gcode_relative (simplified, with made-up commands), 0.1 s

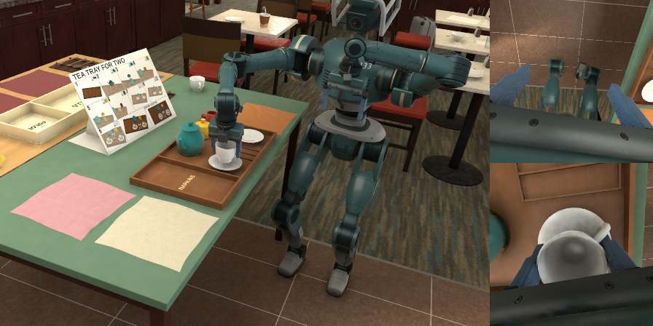R 546 -248 58, -24 -6 -97, -26 97 0, 73. L 408 84 259, 0 0 -100, 0 -100 0, 110. Base. Camera 1760 441 810, -78 -39 -49, -49 87 8

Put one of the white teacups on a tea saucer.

T1 G91 G1 X-0.3 Y-0.3 Z-2.5 A0.0 B0.0 C0.0 S68.0
